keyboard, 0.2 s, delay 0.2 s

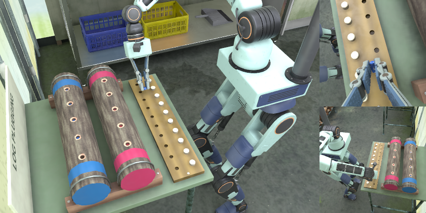R -66 829 948, 15 90 -41, -94 -1 -35, 11. Base. Camera 887, 0 71 70, 100 0 0

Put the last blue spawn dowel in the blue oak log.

> k7 l3 x3
